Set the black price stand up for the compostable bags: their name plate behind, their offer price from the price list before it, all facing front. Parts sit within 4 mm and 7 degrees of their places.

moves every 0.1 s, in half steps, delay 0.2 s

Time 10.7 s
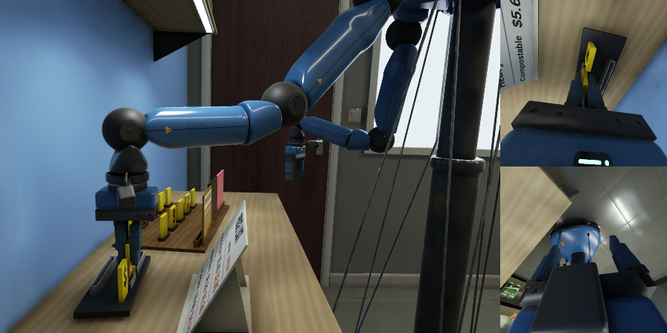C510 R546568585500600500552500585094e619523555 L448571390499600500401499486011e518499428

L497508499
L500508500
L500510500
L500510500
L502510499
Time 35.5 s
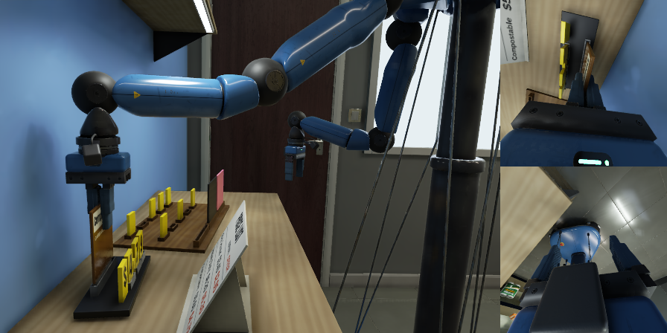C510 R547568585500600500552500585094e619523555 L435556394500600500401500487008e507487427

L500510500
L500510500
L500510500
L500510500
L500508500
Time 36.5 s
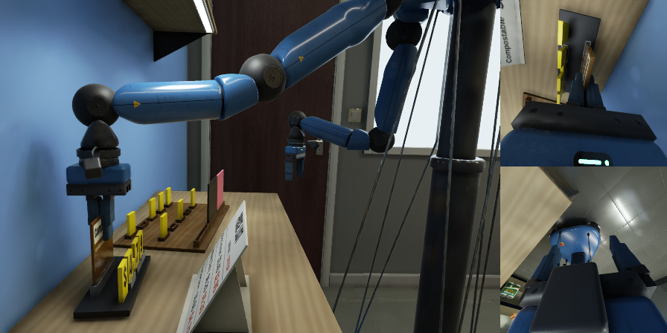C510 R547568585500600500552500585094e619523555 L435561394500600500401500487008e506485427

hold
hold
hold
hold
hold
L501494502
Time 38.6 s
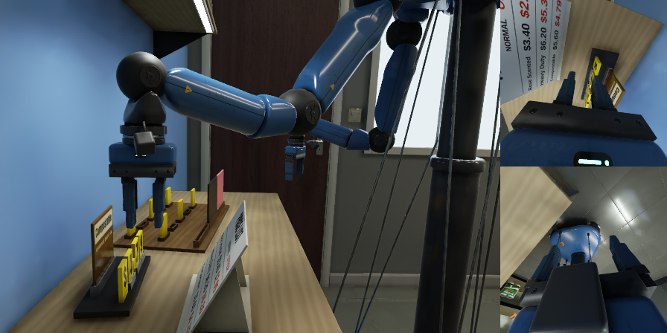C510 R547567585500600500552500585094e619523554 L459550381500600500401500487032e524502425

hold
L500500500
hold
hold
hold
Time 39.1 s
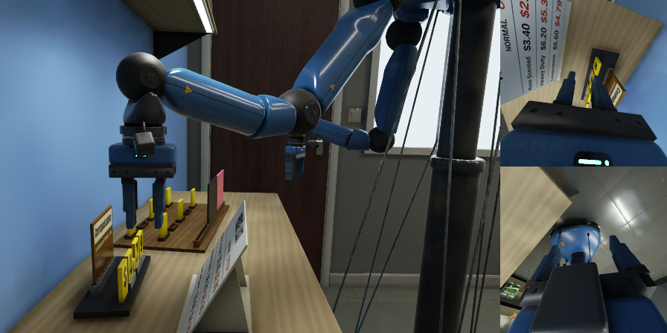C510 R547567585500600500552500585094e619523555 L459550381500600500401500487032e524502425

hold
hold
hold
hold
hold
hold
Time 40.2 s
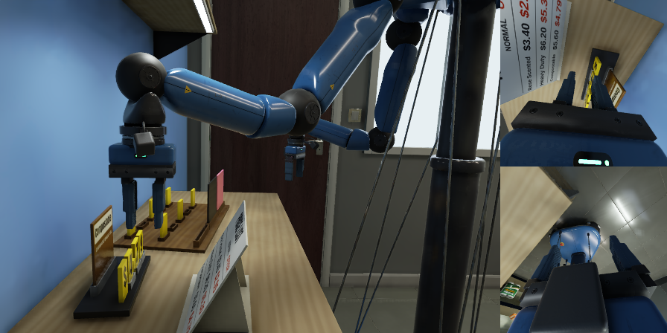C510 R547568585500600500552500585094e619523555 L458550381500600500401500487032e524502425

done
